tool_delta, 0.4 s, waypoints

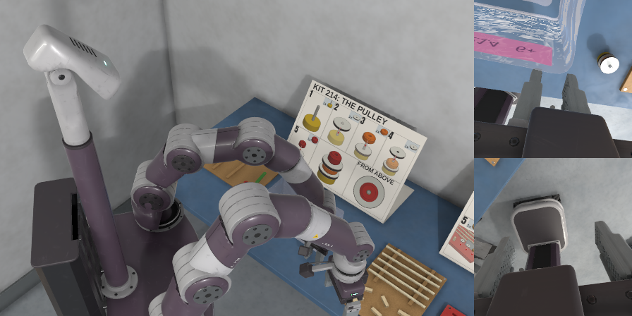R 227 1086 636, 0 100 0, 23 0 -97, 94. L 210 1253 873, 0 100 0, 74 0 -67, 27. Base. Camera 1319, 0 70 71, 100 0 0

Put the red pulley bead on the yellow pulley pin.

R500500500500500500500 L496354499501499500500 B500500500
